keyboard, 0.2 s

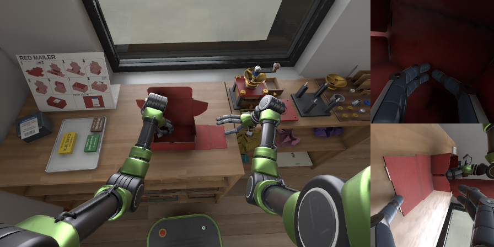R 183 746 461, -89 45 0, -45 -89 0, 107, tips 0 -67 144, 12 58 146, -12 57 147. L -95 800 470, 38 92 12, -89 39 -24, 4, tips 0 8 142, 12 -13 147, -12 -13 147. Base. Camera 819, 0 84 54, 100 0 0

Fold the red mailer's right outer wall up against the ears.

R> a3 r10 x11 thumb 0 2 1 L> z38 thumb 0 1 0 B 0 0 0.1
